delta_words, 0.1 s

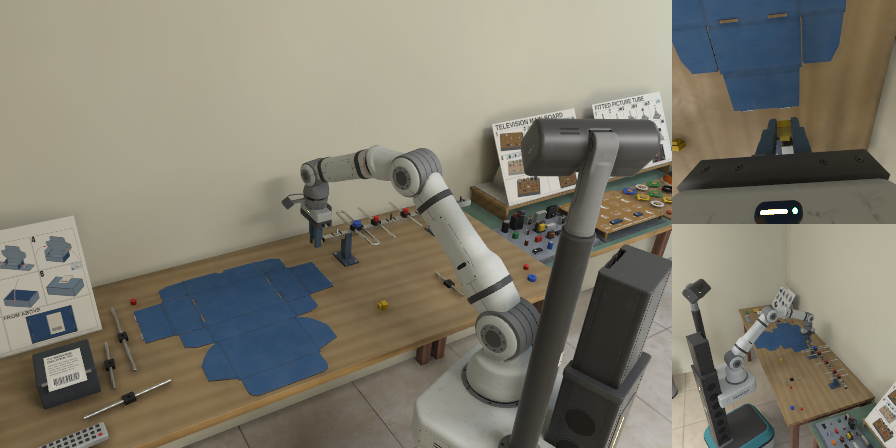R -42 907 1486, 0 100 0, -48 0 88, 19. Base. Camera 1003, 1 49 87, 100 -2 0

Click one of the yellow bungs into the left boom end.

R right 3 away 4 close 10 B500500500
